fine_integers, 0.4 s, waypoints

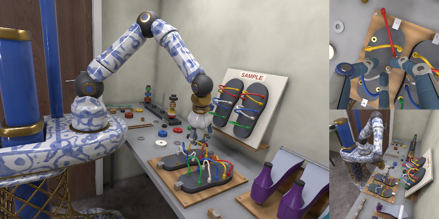R 443 -254 119, 26 18 -95, -14 -96 -22, 24, tips 0 -20 147, 17 10 147, -17 10 147. Base. Camera -50 -770 451, 50 82 -29, 86 -50 9
44270,-25373,11918,-29011,2534,-3574,2375,0,-1956,14665,1735,1018,14702,-1730,994,14656,0,0,0

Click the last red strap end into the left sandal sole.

45706,-24173,11796,-28659,-4161,-5327,2386,0,-1984,14653,1785,1029,14663,-1729,991,14673,-4,7,1
